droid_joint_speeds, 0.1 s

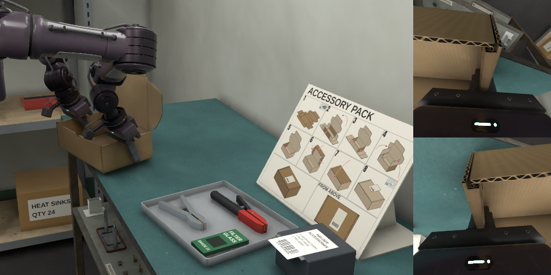R joints 80 13 -110 93 -59 -34 158, 491 13 35, 41 5 -91, -13 99 0, 9. L joints 86 63 -121 116 -41 -36 138, 458 272 33, 42 5 -91, -13 99 -1, 9. Torso joints 782. Base. Camera -169 -1370 660, 51 78 -35, 84 -54 1

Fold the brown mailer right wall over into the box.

[0.00, -0.02, 0.00, -0.02, -0.01, 0.00, 0.00, 0.93, 0.00, 0.01, -0.01, -0.01, 0.02, 0.01, -0.02, 0.93, 0.000, 0.000, 0.000, 0.00]
